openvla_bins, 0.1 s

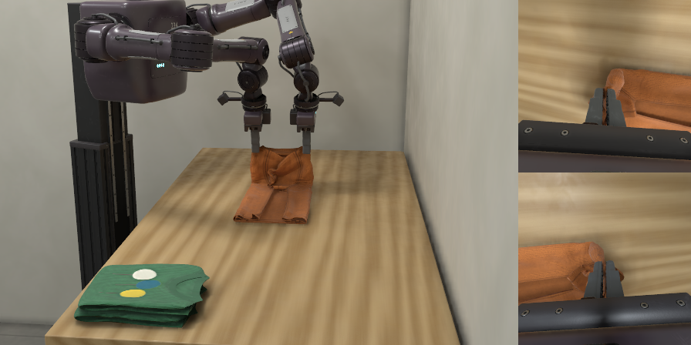R -10 -71 1998, 3 89 46, 9 -46 88, 4. L 133 -68 1977, 4 89 46, -12 46 -88, 5. Base. Camera 1393, -1 -96 -27

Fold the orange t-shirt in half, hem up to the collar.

128 128 127 128 128 128 0 128 128 127 128 128 128 16 135 108 128
